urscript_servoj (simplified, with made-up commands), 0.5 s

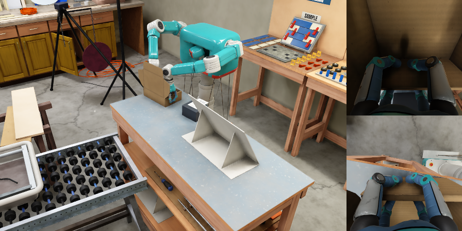R joints 114 15 -129 73 -50 58 99, 498 -85 29, 1 -22 -98, -75 65 -15, 14, tips 0 -14 119, 13 0 121, 0 14 117, -13 0 119. L joints 88 36 -90 84 -89 79 -68, 493 136 29, 0 12 -99, -68 -73 -8, 12, tips 0 16 119, 17 0 119, 0 -9 119, -9 0 119. Torso joints 443. Base. Camera 1669 1507 1067, -55 -63 -54, -75 66 0
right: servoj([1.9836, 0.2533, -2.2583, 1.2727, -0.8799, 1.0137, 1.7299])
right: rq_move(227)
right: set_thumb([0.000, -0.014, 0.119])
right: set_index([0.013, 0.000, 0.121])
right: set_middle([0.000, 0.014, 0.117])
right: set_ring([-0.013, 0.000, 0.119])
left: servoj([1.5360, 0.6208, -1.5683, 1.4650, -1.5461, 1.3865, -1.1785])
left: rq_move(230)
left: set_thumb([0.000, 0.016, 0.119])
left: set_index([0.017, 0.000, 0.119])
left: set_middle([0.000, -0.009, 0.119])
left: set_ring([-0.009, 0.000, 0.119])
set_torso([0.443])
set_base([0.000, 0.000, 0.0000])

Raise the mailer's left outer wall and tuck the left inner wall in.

right: servoj([1.9280, 0.2183, -2.2423, 1.1169, -0.8629, 1.0918, 1.6479])
right: rq_move(255)
right: set_thumb([0.000, -0.001, 0.111])
right: set_index([-0.014, 0.000, 0.102])
right: set_middle([0.000, -0.003, 0.107])
right: set_ring([0.010, 0.000, 0.104])
left: servoj([1.5366, 0.5677, -1.5654, 1.3167, -1.5327, 1.4033, -1.2758])
left: rq_move(255)
left: set_thumb([0.000, 0.013, 0.117])
left: set_index([0.005, -0.002, 0.114])
left: set_middle([-0.001, 0.008, 0.108])
left: set_ring([0.008, -0.001, 0.108])
set_base([0.000, 0.000, -0.0004])
